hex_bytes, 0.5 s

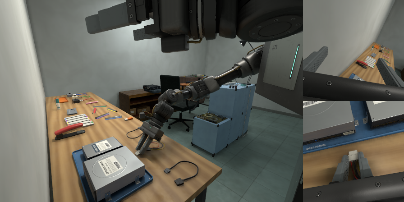R -51 373 546, -52 76 -39, -60 0 80, 22. L -52 -56 267, -90 7 44, 43 -6 90, 110. Camera 391, 0 26 97, 100 0 0

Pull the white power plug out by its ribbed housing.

8057FD80280281080285D800800800800800800000
